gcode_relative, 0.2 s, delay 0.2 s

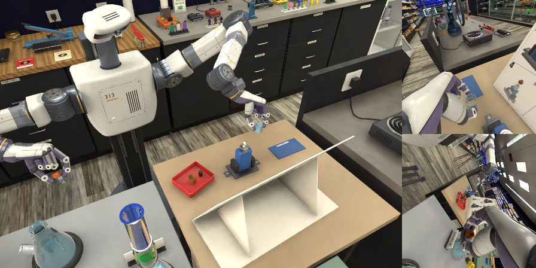R 421 -281 174, 45 22 -87, -6 98 21, 23, tips 15 28 124, 23 66 125, 6 67 126, -10 43 56, -22 42 51. L 506 371 139, 44 -6 -90, -13 -99 0, 14, tips 15 -26 124, 15 -65 125, 6 -45 63, -10 -42 56, -22 -42 51. Base. Camera 1081 -159 743, -68 35 -64, 49 87 -4

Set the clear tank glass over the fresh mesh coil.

T1 G91 G1 X0.0 Y0.0 Z0.0 A0.0 B0.0 C0.0 S8.3
T2 G91 G1 X9.2 Y-27.7 Z11.9 A0.0 B-0.4 C-3.5 S0.0
